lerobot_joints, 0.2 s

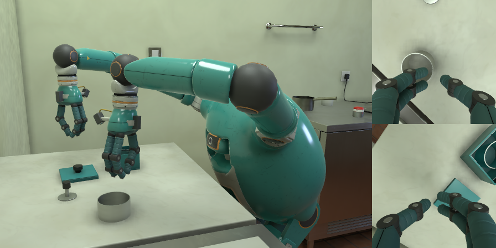R joints 138 47 -92 61 -65 96 90, 613 -115 117, -1 2 -100, -68 73 2, 10, tips 0 -14 145, 12 13 146, -12 13 146. L joints 136 74 -89 102 -73 93 -82, 519 218 95, 8 7 -99, -73 -67 -11, 19, tips 0 18 145, 12 -17 147, -12 -17 147. Torso joints 371. Base. Camera 661 956 375, -37 -90 -22, -93 38 1
{"right_j1.pos": 137.7, "right_j2.pos": 47.4, "right_j3.pos": -91.8, "right_j4.pos": 61.2, "right_j5.pos": -65.2, "right_j6.pos": 95.7, "right_j7.pos": 89.8, "right_grip.pos": 8, "right_thumb_x.pos": 0.0, "right_thumb_y.pos": -13.9, "right_thumb_z.pos": 145.1, "right_index_x.pos": 11.5, "right_index_y.pos": 12.9, "right_index_z.pos": 146.4, "right_middle_x.pos": -11.5, "right_middle_y.pos": 13.0, "right_middle_z.pos": 146.5, "left_j1.pos": 136.1, "left_j2.pos": 74.3, "left_j3.pos": -88.9, "left_j4.pos": 101.9, "left_j5.pos": -73.0, "left_j6.pos": 92.7, "left_j7.pos": -82.0, "left_grip.pos": 15, "left_thumb_x.pos": 0.0, "left_thumb_y.pos": 18.5, "left_thumb_z.pos": 145.3, "left_index_x.pos": 11.5, "left_index_y.pos": -17.4, "left_index_z.pos": 146.9, "left_middle_x.pos": -11.5, "left_middle_y.pos": -17.2, "left_middle_z.pos": 146.7, "t1.pos": 371.4, "forward.pos": 0.0, "left.pos": 0.0, "turn_left.pos": 0.0}

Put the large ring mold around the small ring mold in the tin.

{"right_j1.pos": 137.7, "right_j2.pos": 47.4, "right_j3.pos": -91.8, "right_j4.pos": 61.2, "right_j5.pos": -65.2, "right_j6.pos": 95.8, "right_j7.pos": 89.7, "right_grip.pos": 8, "right_thumb_x.pos": 0.0, "right_thumb_y.pos": -13.5, "right_thumb_z.pos": 145.1, "right_index_x.pos": 11.5, "right_index_y.pos": 12.2, "right_index_z.pos": 146.3, "right_middle_x.pos": -11.5, "right_middle_y.pos": 12.8, "right_middle_z.pos": 146.4, "left_j1.pos": 134.6, "left_j2.pos": 75.2, "left_j3.pos": -89.2, "left_j4.pos": 102.3, "left_j5.pos": -74.4, "left_j6.pos": 91.6, "left_j7.pos": -82.8, "left_grip.pos": 15, "left_thumb_x.pos": 0.0, "left_thumb_y.pos": 18.6, "left_thumb_z.pos": 145.3, "left_index_x.pos": 11.5, "left_index_y.pos": -17.8, "left_index_z.pos": 147.0, "left_middle_x.pos": -11.5, "left_middle_y.pos": -17.6, "left_middle_z.pos": 146.8, "t1.pos": 371.4, "forward.pos": -0.2, "left.pos": 0.1, "turn_left.pos": 0.0}
